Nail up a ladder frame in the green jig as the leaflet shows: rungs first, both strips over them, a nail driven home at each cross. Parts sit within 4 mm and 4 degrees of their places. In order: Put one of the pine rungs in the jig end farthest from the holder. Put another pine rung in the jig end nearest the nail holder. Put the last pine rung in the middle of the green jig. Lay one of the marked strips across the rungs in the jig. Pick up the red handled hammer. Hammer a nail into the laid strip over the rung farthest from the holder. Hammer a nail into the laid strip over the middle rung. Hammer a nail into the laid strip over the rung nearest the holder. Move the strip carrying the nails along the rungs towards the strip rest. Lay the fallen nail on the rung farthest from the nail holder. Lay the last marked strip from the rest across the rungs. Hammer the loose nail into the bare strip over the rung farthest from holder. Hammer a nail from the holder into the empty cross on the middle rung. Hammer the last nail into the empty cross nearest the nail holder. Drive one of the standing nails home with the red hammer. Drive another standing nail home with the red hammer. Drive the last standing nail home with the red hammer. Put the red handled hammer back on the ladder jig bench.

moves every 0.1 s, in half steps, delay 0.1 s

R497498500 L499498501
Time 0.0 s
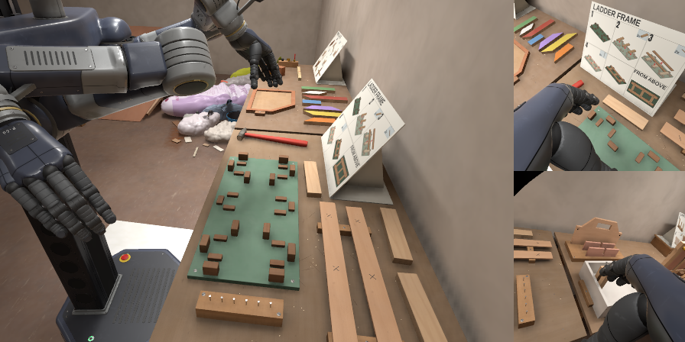C533 R445571331535594502569476431096t515488623i521606624m504606625r487607622l472604602e470533383 L508559443527589464445484418096t515512623i521394624m504394625r487393622l472396602e462533510

Le506512497
Le513528493
L497500500e515536490
R497500503 Le510526493
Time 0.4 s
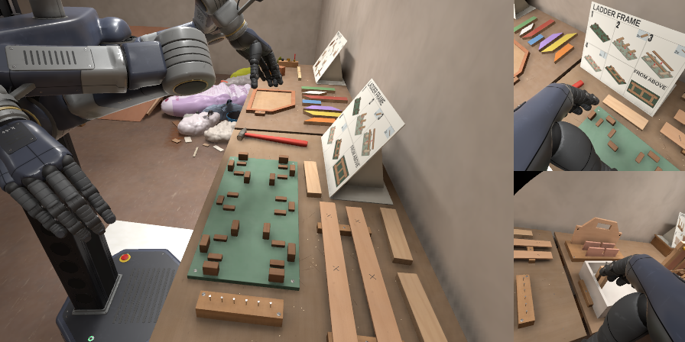C533 R444571330535594502569476431096t515488623i521606624m504606625r487607622l472604602e470533383 L508559443527589464444484418096t515512623i521394624m504394625r487393622l472396602e463536510

hold
hold
hold
B503498499
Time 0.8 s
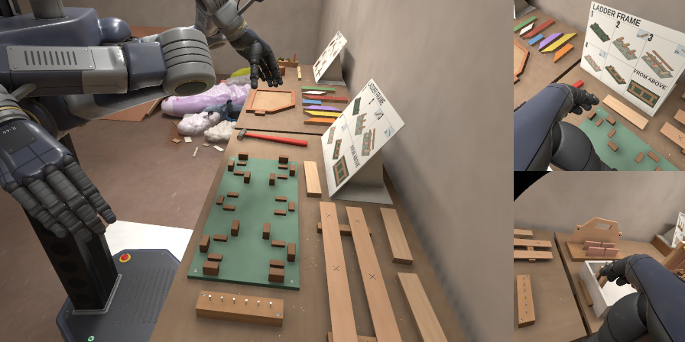C533 R444571331535594502569476431096t515488623i521606624m504606625r487607622l472604602e470534383 L508559443527589464445484418096t515512623i521394624m504394625r487393622l472396602e464539508

B511491495
L500500500 B521482489
B531473484
B539467480
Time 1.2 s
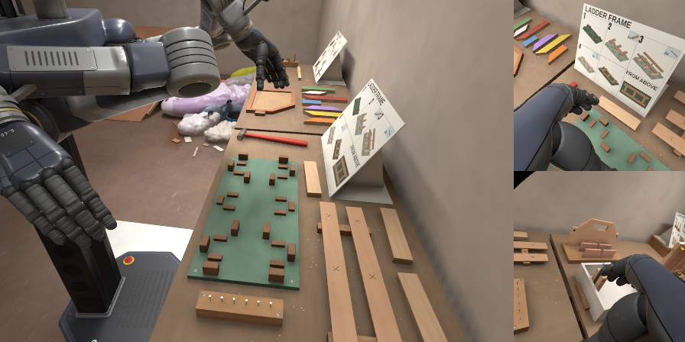C533 R448570325535594500567475430096t515488623i521606624m504606625r487607622l472604602e474534378 L514558436527589463443484420096t515512623i521394624m504394625r487393622l472396602e470539503

B543463477
B544462477
B542464478
B536469481
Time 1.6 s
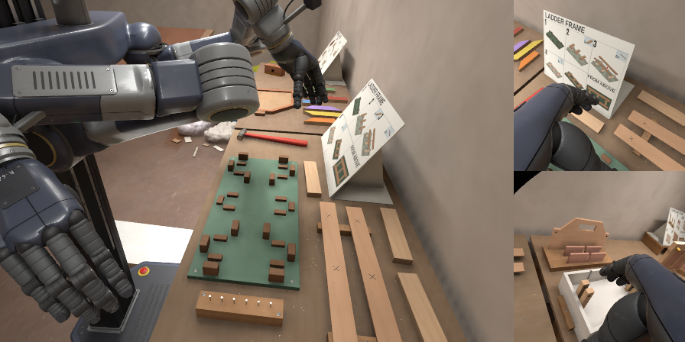C533 R461571303534594499562476425096t515488623i521606624m504606625r487607622l472604602e489534356 L535559409524589462437484424096t515512623i521394624m504394625r487393622l472396602e494539482

B528476485
B519484490
B509493495
hold
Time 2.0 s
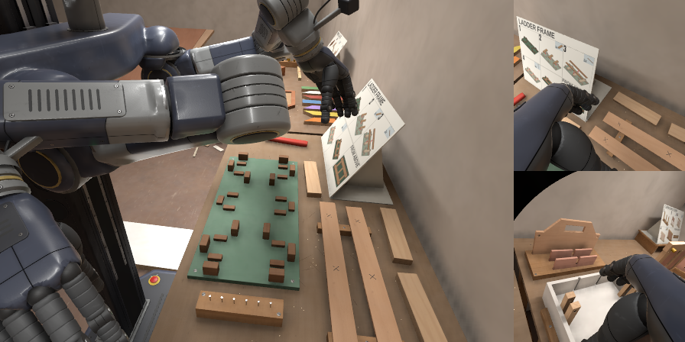C533 R467571290534594497559476423096t515488623i521606624m504606625r487607622l472604602e498533340 L545559393522589461434484426096t515512623i521394624m504394625r487393622l472396602e509539466

hold
hold
hold
hold
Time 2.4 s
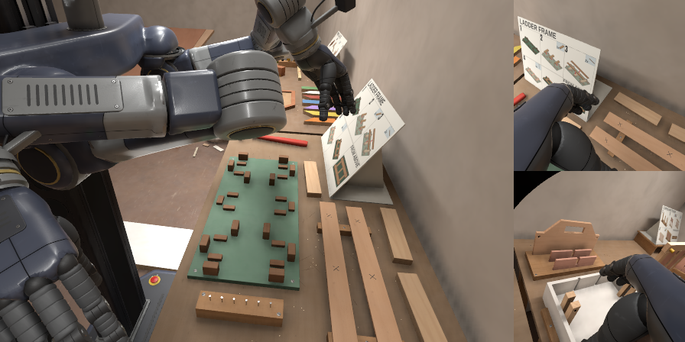C533 R466570292535594497559476423096t515488623i521606624m504606625r487607622l472604602e498533339 L544559395522589461434484426096t515512623i521394624m504394625r487393622l472396602e509539465

hold
hold
hold
R497494503 L497494503
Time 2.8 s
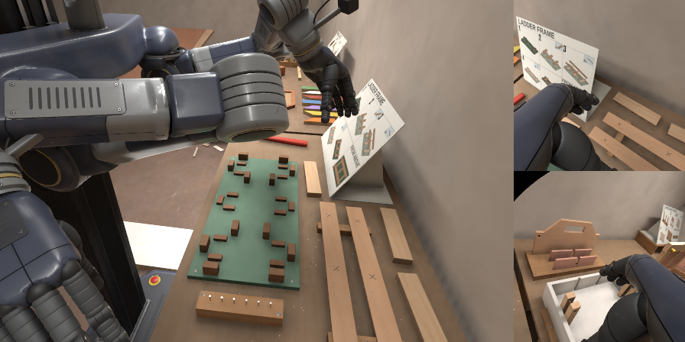C533 R466571291535594497559476423096t515488623i521606624m504606625r487607622l472604602e498534340 L544559394522589461434484426096t515512623i521394624m504394625r487393622l472396602e510539465

R499482501e502488504 L499482501e500484500
R499466501e502470504 L499466501e500468500
R497456500e502460504 L497456500e501460499
R496454502e502460504 L496454502e501458499
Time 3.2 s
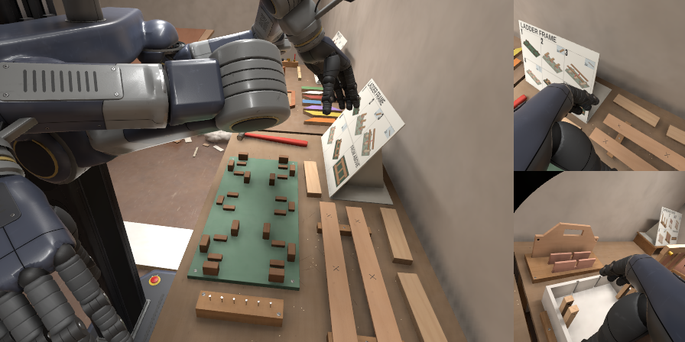C533 R466565291535594497559476423096t515488623i521606624m504606625r487607622l472604602e498530340 L544554394522589461434484426096t515512623i521394624m504394625r487393622l472396602e509535465

R497460503e502462504 L497460503e500460500
R499474501e502472504 L499474501e501472501
hold
hold
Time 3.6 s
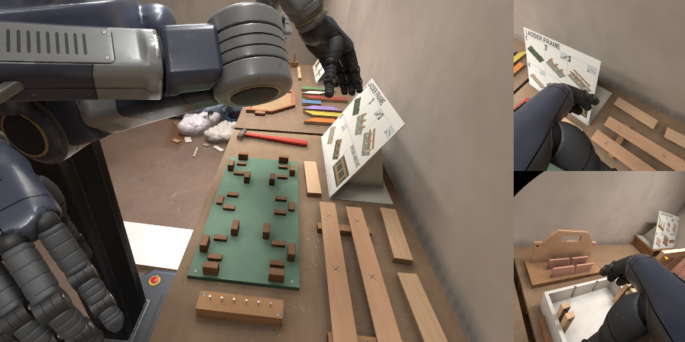C533 R466558291535594497559476423096t515488623i521606624m504606625r487607622l472604602e498521340 L544546394522589461434484426096t515512623i521394624m504394625r487393622l472396602e510527465

hold
hold
hold
R496498502 L497498503
R496496499500502500500
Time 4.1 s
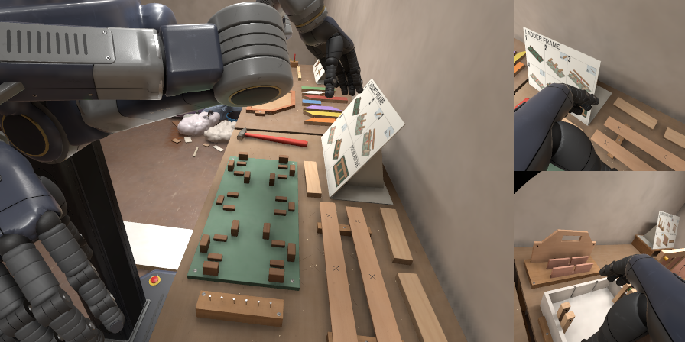C533 R466558291535594497559476423096t515488623i521606624m504606625r487607622l472604602e498521340 L544547394522589461434484426096t515512623i521394624m504394625r487393622l472396602e510527465

R496492493500504500500
R494486486499508499500e506514494
R492482479499512499500e505520489
R492476473497514500500e505524489
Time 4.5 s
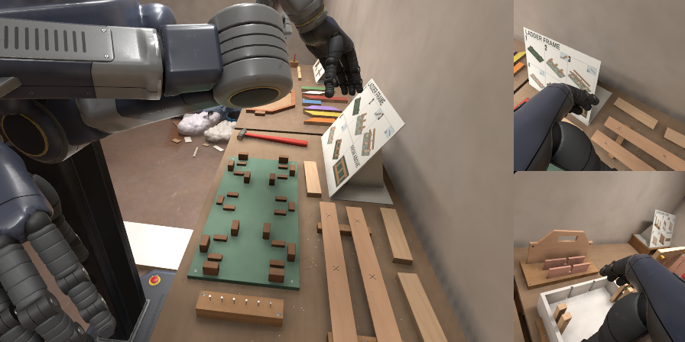C533 R466557289535594495556475421096t515488623i521606624m504606625r487607622l472604602e498522339 L544547394522589461434484426096t515512623i521394624m504394625r487393622l472396602e510527465

R491470469496518499500e504526484
R491464463497520497500e507530479
R492458459496522496500e504532476
R493452458493524496500e504540473
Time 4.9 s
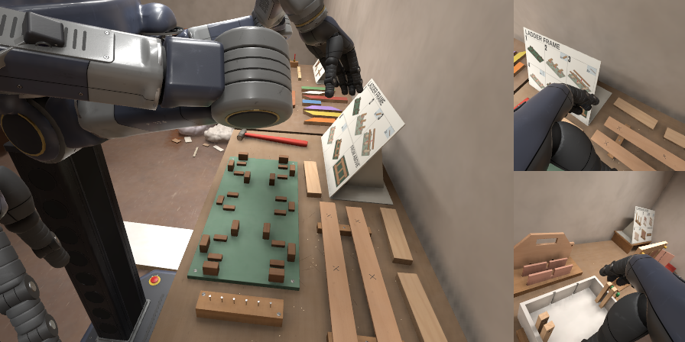C533 R464551282535593489545473415096t515488623i521606624m504606625r487607622l472604602e499527334 L544547394522589461434484426096t515512623i521394624m504394625r487393622l472396602e510527465

R498446456493526496500e501546467
R503442456493526493500e499548466
R510440454491524492500e496550463
R517434456488522492500e492552459
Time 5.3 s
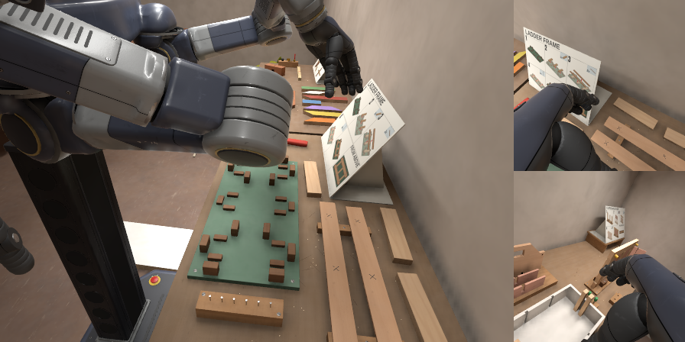C533 R464539271534591478527468409096t515488623i521606624m504606625r487607622l472604602e499536326 L544547394522589461434484426096t515512623i521394624m504394625r487393622l472396602e510527465

R529430458484520493500e485556455
R543426464481518493500e478564448
R559426470479510496500e470562444
R573430484473500502500e468554450
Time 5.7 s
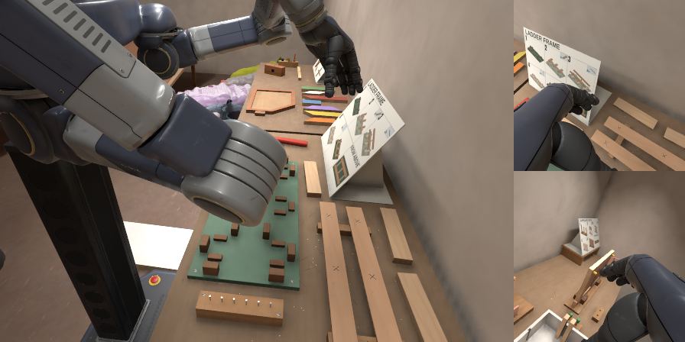C533 R471523261533587463511457410096t515488623i521606624m504606625r487607622l472604602e495548316 L544546394522589461434484426096t515512623i521394624m504394625r487393622l472396602e510527465

R581438500469494509500e465550453
R584446514468488513500e465538458
R584456525466482518500e462530458
R580468532467480521500e459524458
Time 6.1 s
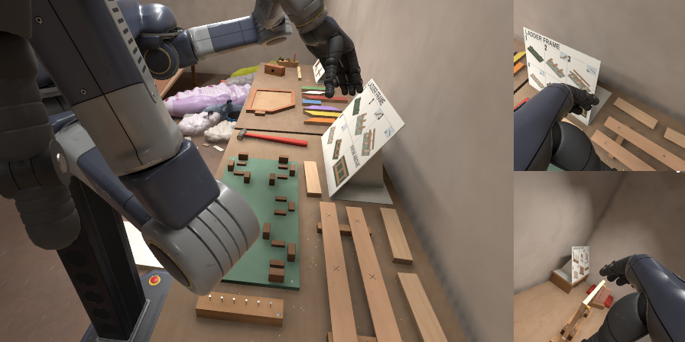C533 R489510258529579446517441422096t515488623i521606624m504606625r487607622l472604602e487557305 L544546394522589461434484426096t515512623i521394624m504394625r487393622l472396602e510527465

R574484532469482521500e455520457
R567496531472486520500e449514454
R560508527474488522500e447512455
R551518521476488522500e442506456
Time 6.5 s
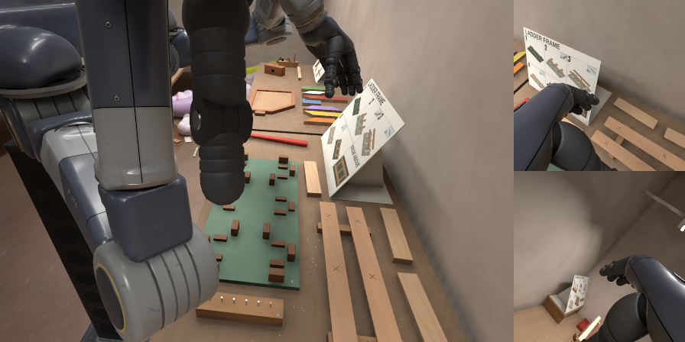C533 R506506264523570432537429440096t515488623i521606624m504606625r487607622l472604602e477561295 L544547394522589461434484426096t515512623i521394624m504394625r487393622l472396602e510527465

R544528517479488519500e437502456
R539536515483488515500e434500459
R536542509488488513500e430492461
R531546505493488510500e426482462
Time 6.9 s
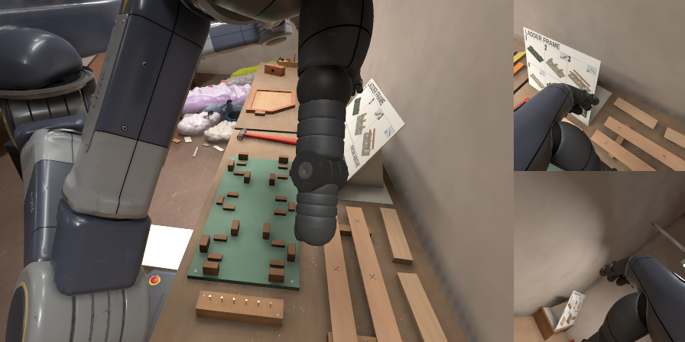C533 R517512266519562424552428454096t515488623i521606624m504606625r487607622l472604602e463562285 L544547394522589461434484426096t515512623i521394624m504394625r487393622l472396602e510527465

R524554504500486506500e420476465
R518558501507484504500e414470468
R510560498514486500500e416466475
R500560497520488497500e422468483
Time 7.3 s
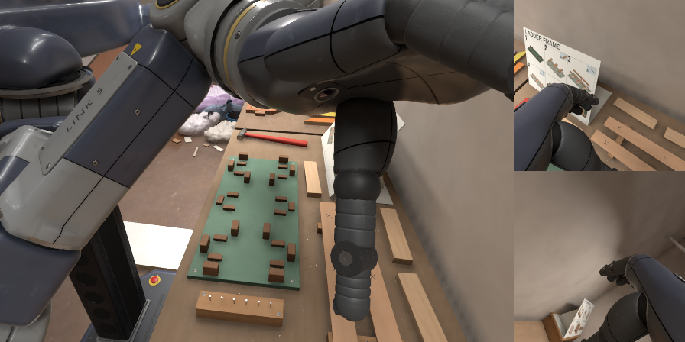C533 R523525266522563426561431460096t515488623i521606624m504606625r487607622l472604602e445557278 L544547394522589461434484426096t515512623i521394624m504394625r487393622l472396602e510527465

R494560497523492497500e426470488
R490558496525494497500e436472494
R486554495525498497500e442476497
R482550496524500498500e448474500
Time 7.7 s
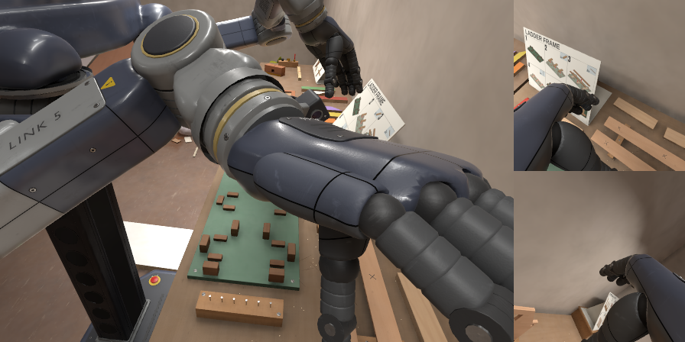C533 R523539265528574439562437452096t515488623i521606624m504606625r487607622l472604602e428550275 L544547394522589461434484426096t515512623i521394624m504394625r487393622l472396602e510527465

R482544499523500497500e455478504
R482534499520502497500e466486504
R484528499516502498500e479486505
R489520500511502500500e486488503
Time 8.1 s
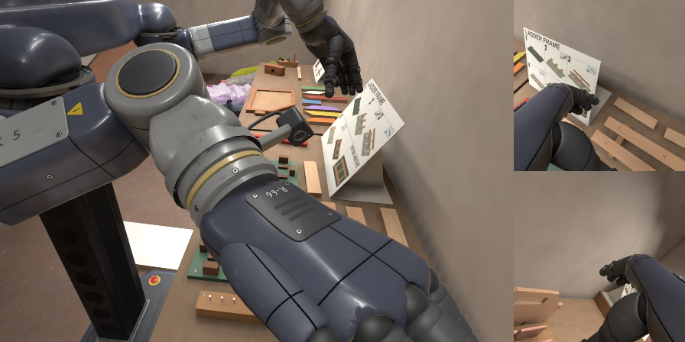C533 R519550265530582452560445442096t515488623i521606624m504606625r487607622l472604602e418546276 L544547394522589461434484426096t515512623i521394624m504394625r487393622l472396602e510527465

R493508502e493492502
hold
hold
hold
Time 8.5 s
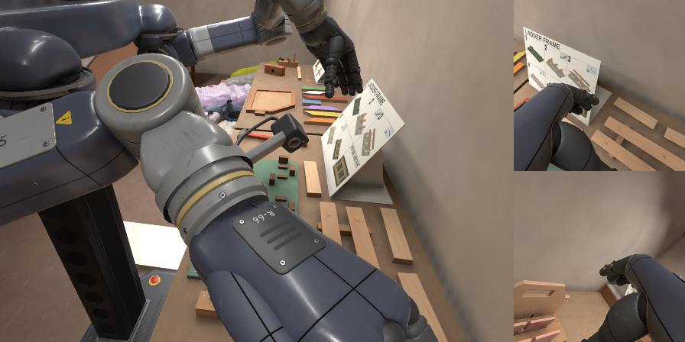C533 R518553265529585456559447439096t515488623i521606624m504606625r487607622l472604602e416544276 L544547394522589461434484426096t515512623i521394624m504394625r487393622l472396602e510527465

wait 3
R496498504
hold
hold
R497496503
hold
hold
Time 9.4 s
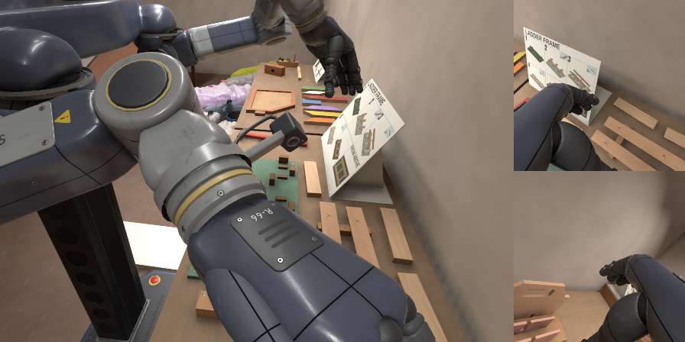C533 R518553265529585456559448439096t515488623i521606624m504606625r487607622l472604602e415544276 L544547394522589461434484426096t515512623i521394624m504394625r487393622l472396602e510527465

Lr500502500
Li501500500m501500500r500520501l501508504
Li502500500r501552487l503537506
Li502500500m502500500r502561457l507561486
Lr502539448l506551460
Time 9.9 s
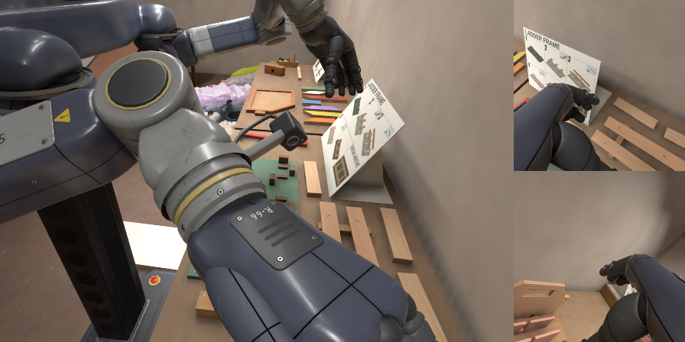C533 R518553265529585456559448439096t515488623i521606624m504606625r487607622l472604602e415544276 L544547394522589461434484426096t515512623i522395624m505394625r488421621l473411608e510527465

Lr502512463l504524457
Lr501501489l500503473
Lr500500498l500499490
Lr500500498l500500496
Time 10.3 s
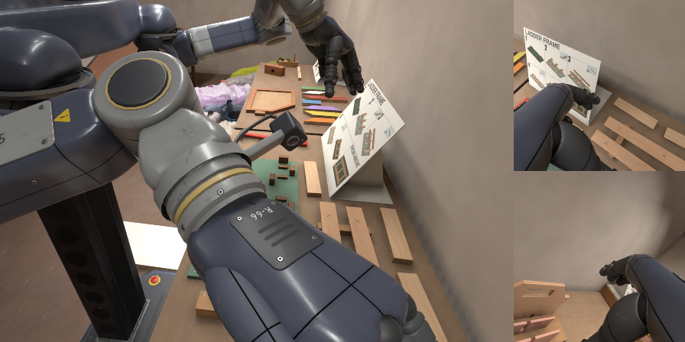C533 R518553265529585456559448439096t515488623i521606624m504606625r487607622l472604602e415544276 L544547394522589461434484426096t515512623i523394624m506394625r490460569l479462564e510527465

Rr500499500 Lr500499497
Ri501500500m501500500r500480501l501492504 Lr500500498l500500499
Ri502500500m502500500r501448487l503463506 Lr500500499
Ri502500500r502439457l507439486 Lr500500499
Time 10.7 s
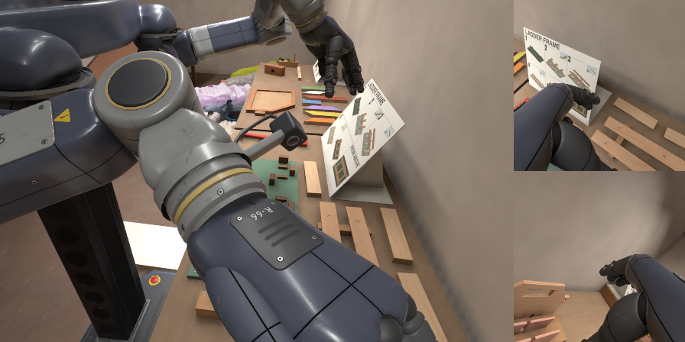C533 R518553265529585456559448439096t515488623i521606624m504606625r487600622l472602603e415544276 L544547394522589461434484426096t515512623i523394624m506394625r490460567l478461560e510527465

Rr502461448l506449460
Rr502488463l504476457
Rr501499489l500497472
Rr500500498l500500492
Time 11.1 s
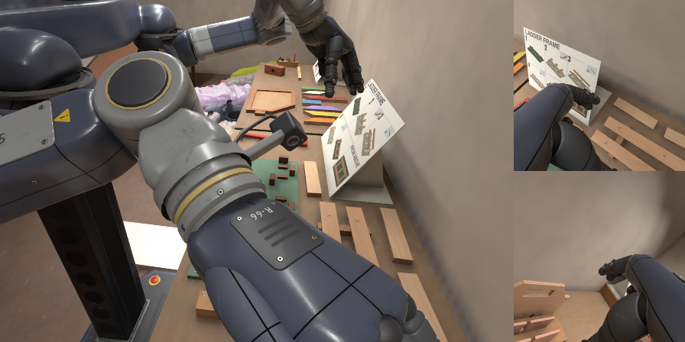C533 R518553265529585456559447439096t515488623i523606624m506606625r490540571l479538571e415544276 L544547394522589461434484426096t515512623i523394624m506394625r490460566l478461560e510527465

R499502504t500504501i500493501m500496500r500500497l500501496 L497502506t500496501i500507501m500504500
R512516520503496503500t500512501i500485501m500488500 L496518518507506501500t500488501i500515501m500512500e493488524
R528530538504490507500i501486500m500488500 L498538534511514503500i501514500m500512500e488486544
R542544554504484510500t500513500i501489500m500488500 L498556551516520504500t500487500i501511500m500512500e482488560
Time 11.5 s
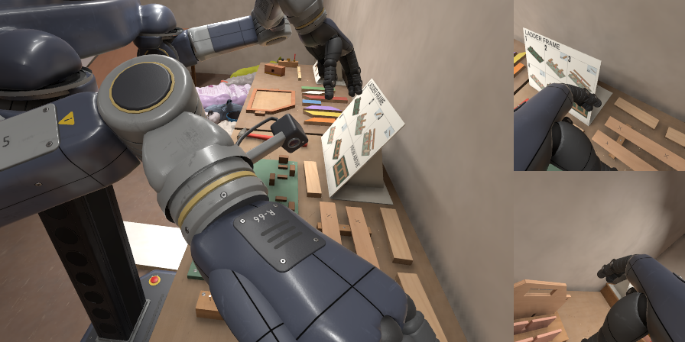C533 R519554266529585457560449439091t515493624i523597626m506601625r490540567l478539560e417544276 L544548396521590463433486427091t515507624i523403626m506399625r490460566l478461560e509526467

R552556564505482513500t500512500i500495500m500488500 L499570562521524507500t500488500i500505500m500512500e482502565
R555560569506482514500t500506500i500494500m500490500 L497574567524526507500t500494500i500506500m500506500e484518560
R554560568507480513500t500505500m500495500 L497576564523528505500t500495500m500505500e484528557
R555560567507480513500t500504500i500498500m501500500 L496576562523528505500t500497500i500501500m500501500
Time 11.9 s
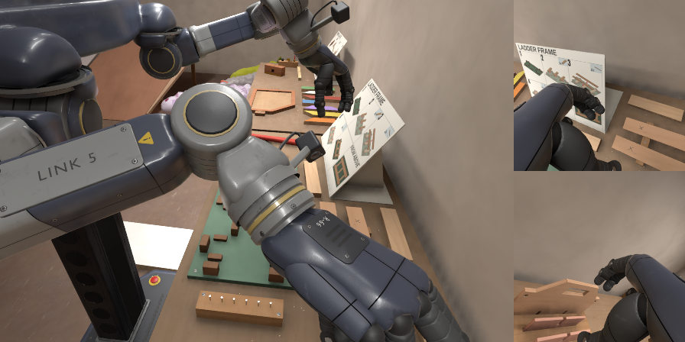C533 R530567279526590464572457445063t515508624i524585625m506585625r490540566l478539560e429546275 L544563408512596474422493438063t515492624i524415625m506414625r490460566l478461560e505527481

R555560567507480513500t500509500i500497500m500498500r500501498l500500498 L494574564524526504500t500492500i500502500m500504500r500500498l501500498
R554562568507480513500t500501500i500499500m500499500r500500499l501500500 L494574564524526504500t500499500m500501500r499500500l501500500
R554560568506480511500r500500501e567516517 L496576562524526507500i500501500m500501500r500500501e477520544
R554560568506480511500i500501500r500500501l500500501e568514521 L496576562524526507500r500500501l500500501e476520543
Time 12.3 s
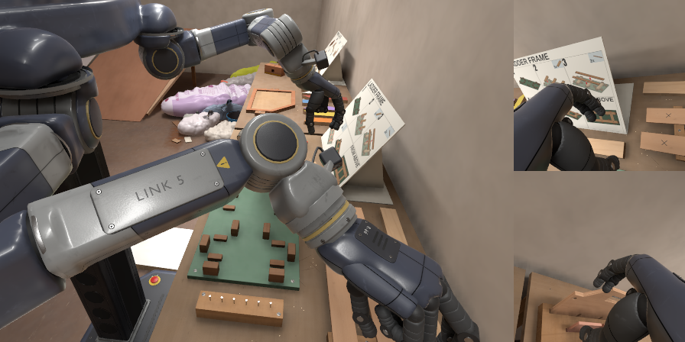C533 R543581294521594473583468455053t515514624i524582625m506583625r490540565l479539559e443551277 L543580423505599490410500456055t515487624i524418625m506417625r490460565l479461559e501534493

R554560568507482513500e568518524 L494574564523526505500e476534543
R554562568507482513500e569522530 L496576562523526505500e474534542
R555560567506480511500e567522534 L496576562524526504500e475522535
R555562567506480511500e566524538 L496576562524526504500e475516532
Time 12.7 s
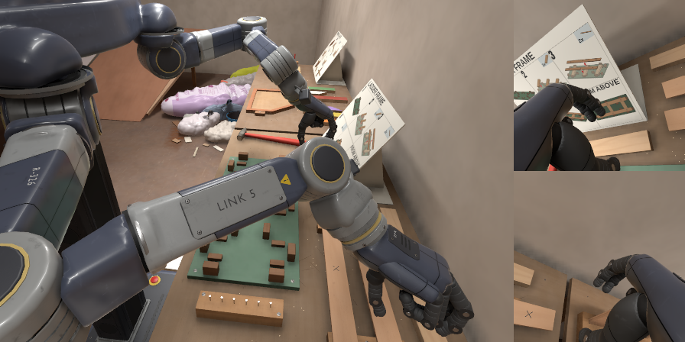C533 R556595309515597481592479466057t515511624i524583625m506583625r490540566l478539560e458555282 L543598437500600508403502475057t515489624i524418625m506417625r490460566l479461560e496539502

R555560567507480513500e565522542 L494576561523526505500e477514527
R555562567507480513500e563524549 L493574560521524504500e475514523
R555560567506480511500e562522554 L494566555520524502500e482512519
R552558564506482511500e558524558 L495552543516518504500
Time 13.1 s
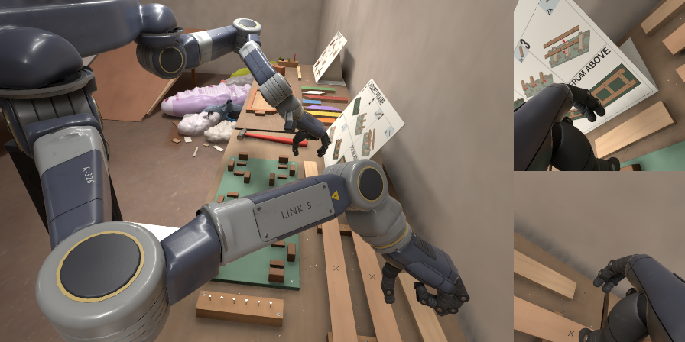C533 R569609324507599488598490480057t515511624i524583625m506583625r490540566l478539560e473559291 L542615451501597525400502495057t515489624i524418625m506417625r490460566l479461560e490543509

R549552558507484510500e554520560 L496534530511512503500
R539542546504486507500 L497516514
R525526529504490504500
R509512514
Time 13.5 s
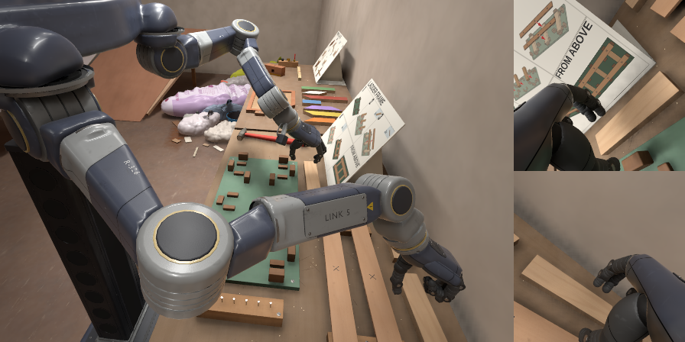C533 R580621337500600492600499493057t515511624i524583625m506583625r490540566l478539560e484563303 L542623459502594534400500506057t515489624i524418625m506417625r490460566l479461560e488544511

hold
R499498499
hold
hold
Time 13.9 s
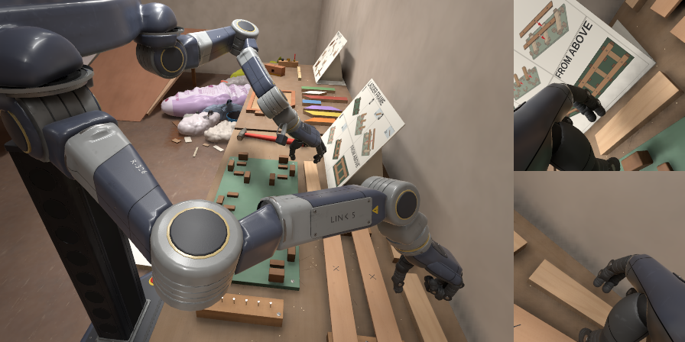C533 R581623339500600494600500495057t515511624i524583625m506583625r490540566l478539560e486564305 L542623458502594534400500506057t515489624i524418625m506417625r490460566l479461560e488544511

hold
hold
R499498499
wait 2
R508514497 L508514497
R522532494499500501500 L521532495
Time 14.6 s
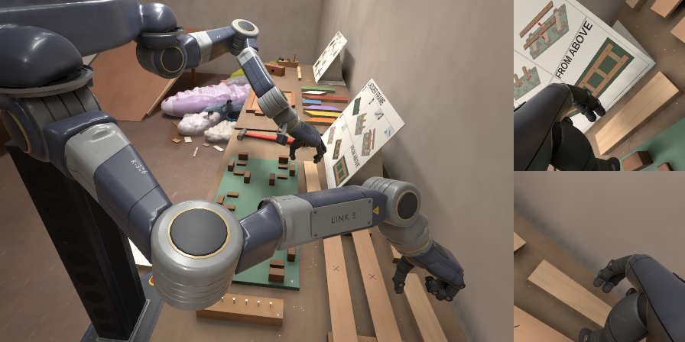C533 R581623339500600494600500495057t515511624i524583625m506583625r490540566l478539560e486565305 L542623458502594534400500505057t515489624i524418625m506417625r490460566l479461560e488544511

R530544495 L531544494
R527548495499500499500 L530548495501502499500
R517542497 L518542495501502499500e515526484
R506534497 L506534497e512522484
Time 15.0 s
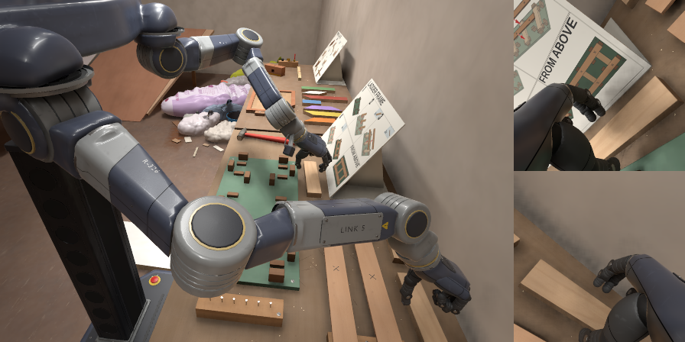C533 R587632337499600493600501495057t515511624i524583625m506583625r490540566l478539560e489568312 L548632457502594534400500506057t515489624i524418625m506417625r490460566l479461560e491551508

R499526499 L499528499e505520491
R497522500 L497522500e503518494
R497512500 L497514500e501508499
Le503502497
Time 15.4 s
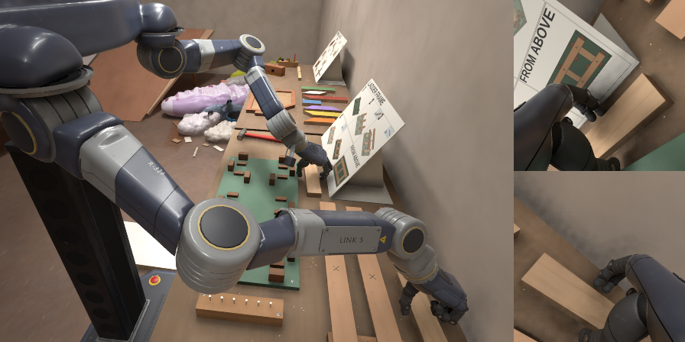C533 R588639337499600493600500495057t515511624i524583625m506583625r490540566l478539560e490571315 L549639457502594534400500506057t515489624i524418625m506417625r490460566l479461560e493555506

hold
hold
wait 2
Rt500505500i500495500m500495500 Lt500495500i500505500m500505500
hold
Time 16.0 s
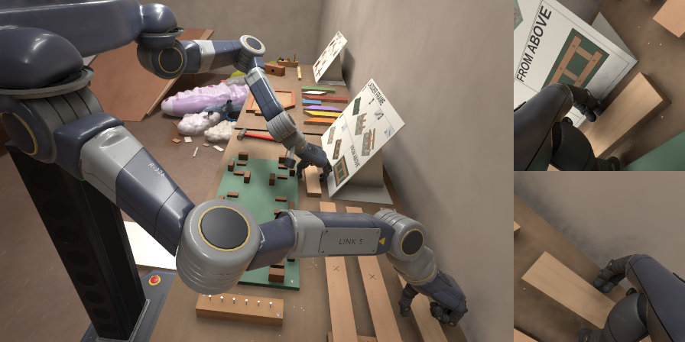C533 R588640337500600493600500495057t515511624i524582625m506583625r490540566l478539560e490572315 L549640457502594534400500506056t515489624i524418625m506417625r490460566l479461560e493555506

Rt500505500i500495500m500495500 Lt500495500i500505500m500505500
Rt500504500i500495500m500495500 Lt500496500i500505500m500505500
Rt500504500i500495500m500495500 Lt500496500i500505500m500505500
Rt500504500i500495500m500495500 Lt500496500i500505500m500505500
